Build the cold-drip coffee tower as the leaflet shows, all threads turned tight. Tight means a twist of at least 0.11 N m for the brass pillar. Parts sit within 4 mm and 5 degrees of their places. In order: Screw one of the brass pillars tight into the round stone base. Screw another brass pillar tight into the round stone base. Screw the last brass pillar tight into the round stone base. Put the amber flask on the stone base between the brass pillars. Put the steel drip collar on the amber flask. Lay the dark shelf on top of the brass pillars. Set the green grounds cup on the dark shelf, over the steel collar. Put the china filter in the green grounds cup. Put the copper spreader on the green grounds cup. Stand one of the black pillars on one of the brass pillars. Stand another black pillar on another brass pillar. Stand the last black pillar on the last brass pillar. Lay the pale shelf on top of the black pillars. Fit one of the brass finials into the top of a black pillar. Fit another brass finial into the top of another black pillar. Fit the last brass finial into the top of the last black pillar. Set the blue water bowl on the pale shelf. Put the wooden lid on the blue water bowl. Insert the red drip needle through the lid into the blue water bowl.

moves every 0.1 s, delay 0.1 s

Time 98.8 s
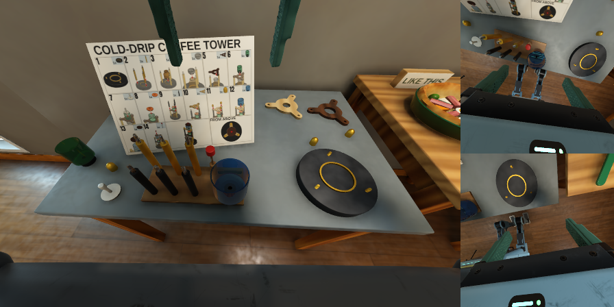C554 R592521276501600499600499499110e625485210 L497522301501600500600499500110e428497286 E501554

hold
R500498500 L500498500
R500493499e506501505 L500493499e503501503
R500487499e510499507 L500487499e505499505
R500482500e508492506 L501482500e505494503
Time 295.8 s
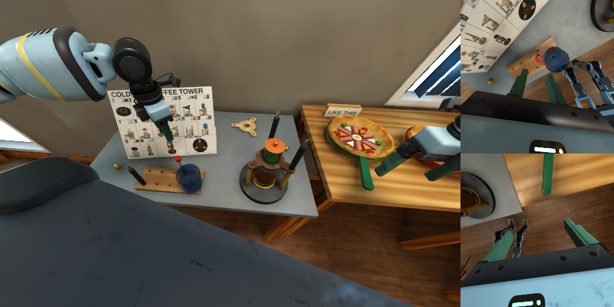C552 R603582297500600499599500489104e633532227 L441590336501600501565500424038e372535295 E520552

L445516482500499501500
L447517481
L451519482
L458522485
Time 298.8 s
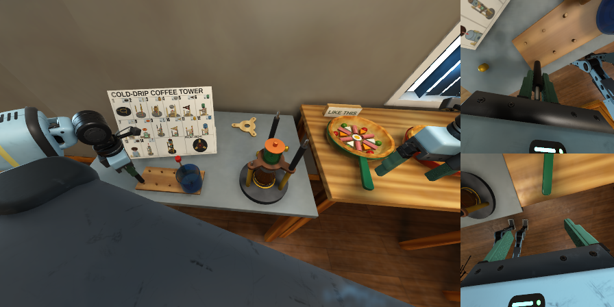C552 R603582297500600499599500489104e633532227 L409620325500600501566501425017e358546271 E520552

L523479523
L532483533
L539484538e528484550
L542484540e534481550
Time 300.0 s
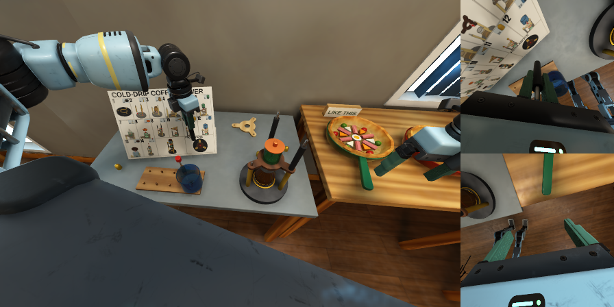C552 R603582297500600499599500489104e633532227 L470593358500600500566500425017e402529317 E520552

L554478482
L553478478
L549479472
L545482465e530486503
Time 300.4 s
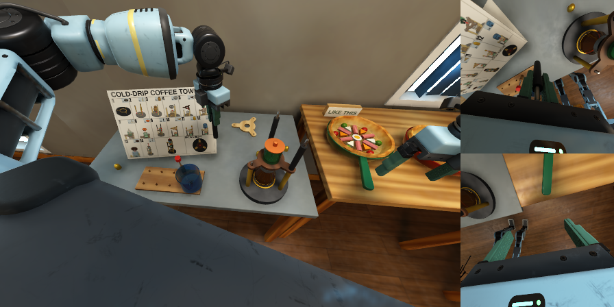C552 R603581297500600499599500489104e633532227 L490584349500600501566501425017e418522321 E520552

L542482460e529482500
L540483458e530484500
L539484457e532486498
L536488459e531488497
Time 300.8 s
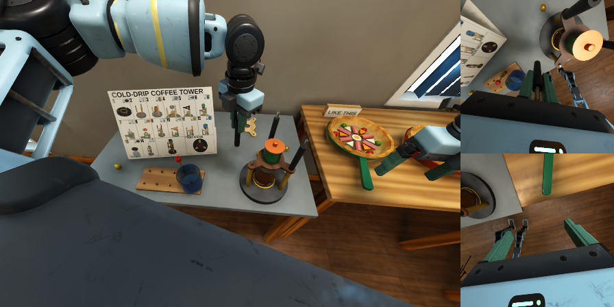C552 R603582297500600499599500489104e633532227 L510576328500600501566501425017e432516322 E520552

L526497470
L514512483
L506512494
L501510499
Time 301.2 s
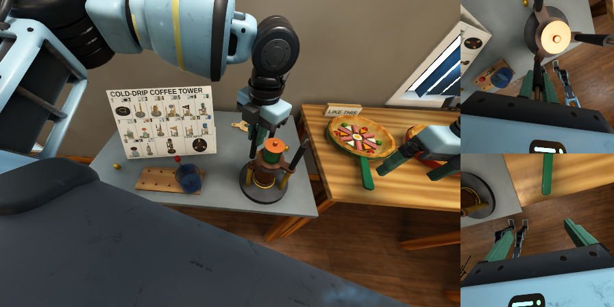C552 R603581297500600499599500489104e633531226 L516578321500600500566500425017e439514321 E520552

L500507500
L500506500
hold
L500501500
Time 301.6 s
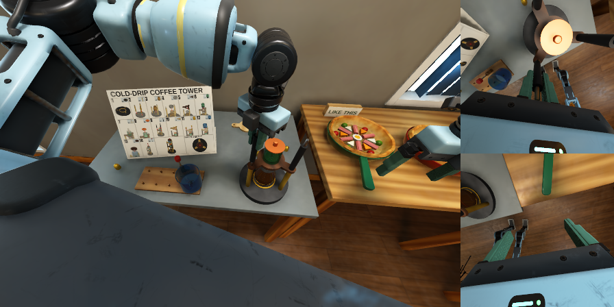C552 R603581297500600499599500489104e633531226 L516581321500600500566500425017e440516321 E520552

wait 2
L500501500
L500503500
L500504500
L500504500
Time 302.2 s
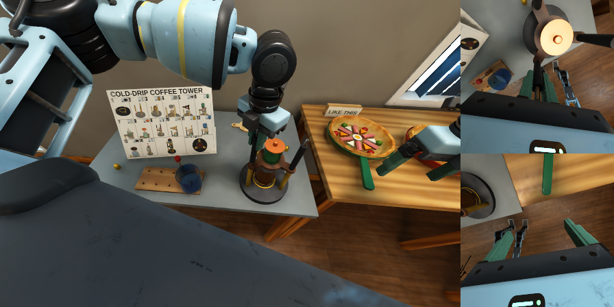C552 R603581297500600499599500489104e633531226 L516581321500600500566500425017e440516322 E520552

L500504500
L500505500
L500506500
L500507500
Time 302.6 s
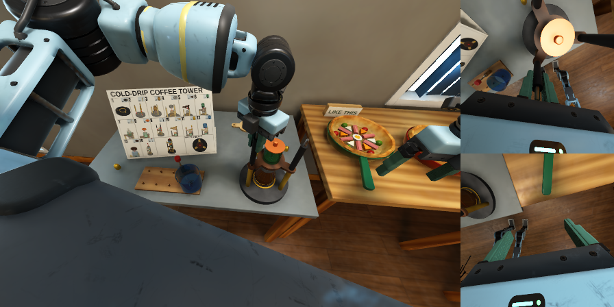C552 R603581297500600499599500489104e633531226 L516583321500600500566500425017e440517322 E520552

L500508500
L500507500
L500504500
hold
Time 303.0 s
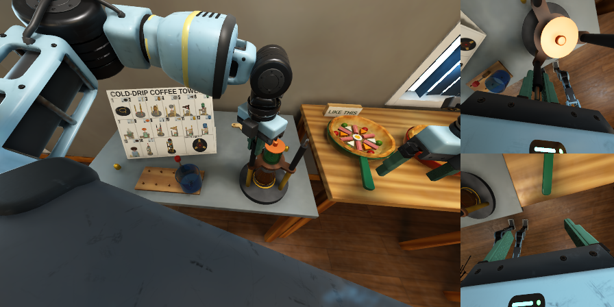C552 R603581297500600499599500489104e633531226 L516587321500600500566500425017e440519322 E520552

hold
L500501500500500500511
hold
hold
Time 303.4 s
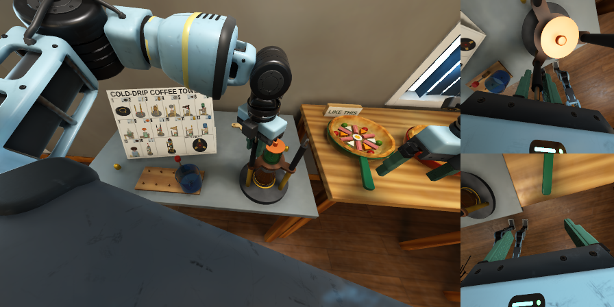C552 R603581297500600499599500489104e633531226 L516587321500600500566500425028e440519322 E520552

hold
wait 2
L500486500e499490497
L500471500e498484495
L501461500e498482495
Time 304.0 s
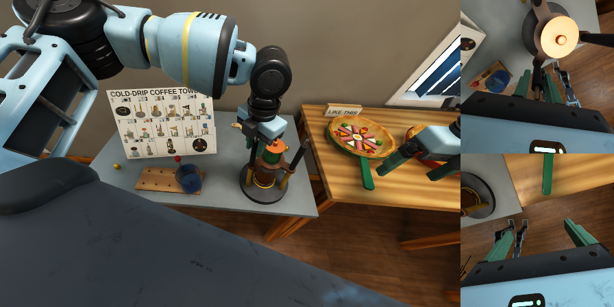C552 R603582297500600499599500489104e633532227 L516581322501600501566500425028e440516322 E520552

Re500498500 L498460502e497482494
L492461510500498500500e490484494
L483468520500495500500e484490496
L473482534500492500500e476496498
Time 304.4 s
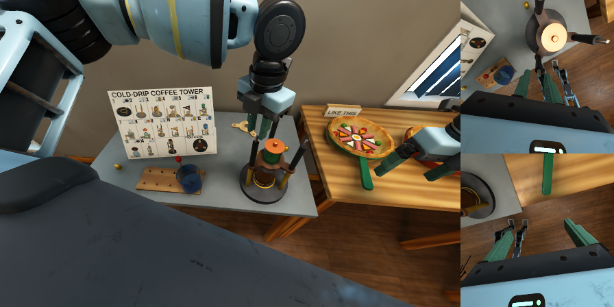C552 R603582297500600499599500489104e633531227 L514566325500600500567500426028e435509319 E520552

L466502542500491500540
L469527538500492500540
L476546530500493500540
L481554525500494501540e487524506
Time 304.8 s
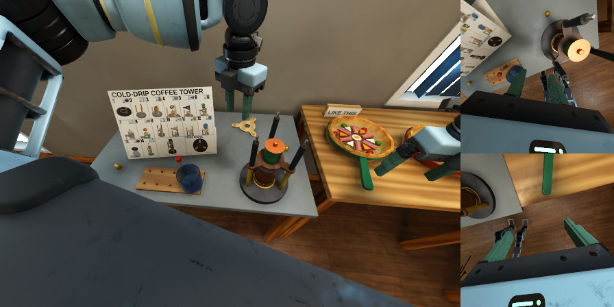C552 R603582297500600499599500489104e633531227 L500575342501600500577500436066e425517321 E520552

L483554522500495500540
L482554522500495500530
L482553521500496500500
L486542517501497500500e496519503
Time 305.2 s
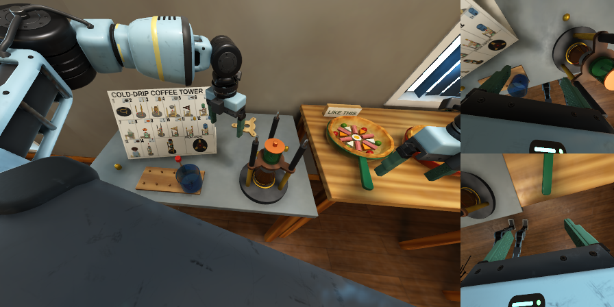C552 R603582297500600499599500489104e633531227 L492596351500600500581500441110e421529324 E520552

L491529511501497500500
L496514506
hold
hold
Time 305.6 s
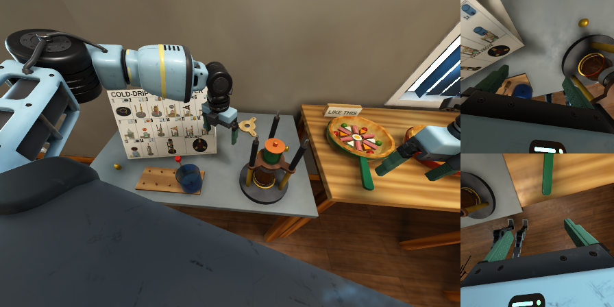C552 R603582297500600499599500489104e633531227 L489606355500600501583500444110e421532324 E520552

hold
B504500495
B515500482
B530500464
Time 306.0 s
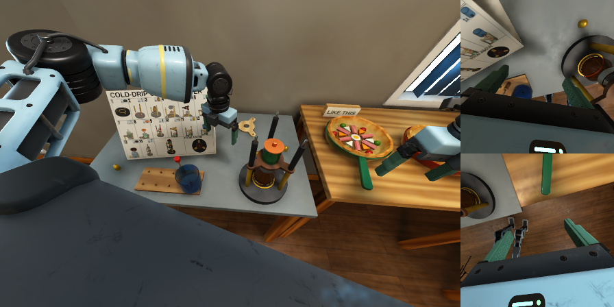C552 R603581298501600499599499489104e634531228 L489606355500600501583500444110e422532325 E520552

B544499449
B551499441
B551499441
B544499448
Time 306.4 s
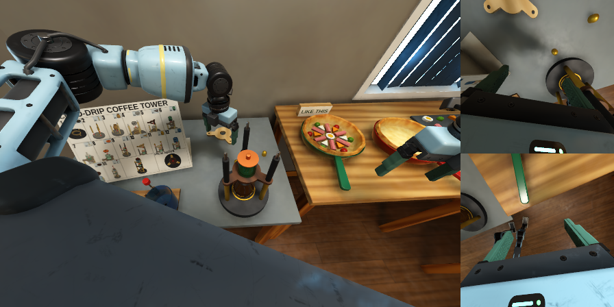C552 R603582297500600499599500489104e633531226 L489606355500600500583500444110e421532323 E520552

B532499462
B517499480
hold
hold
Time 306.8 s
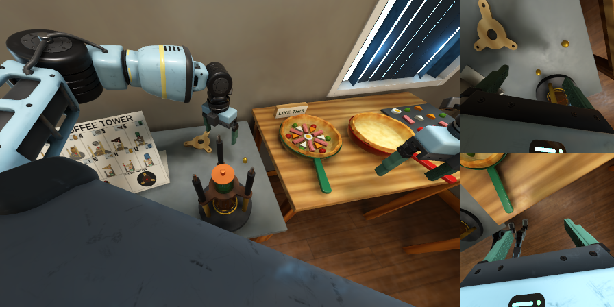C552 R603582297500600499599500489104e633531226 L489606355500600500583500444110e421532323 E520552

hold
hold
hold
hold
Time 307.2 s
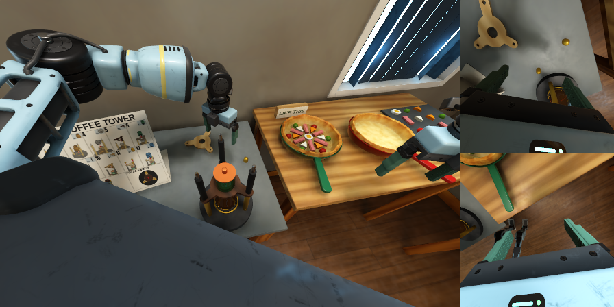C552 R603582297500600499599500489104e633531226 L489606355500600501583500444110e421532324 E520552

hold
L499501501
L494506507500498500500
L487512515500496500500
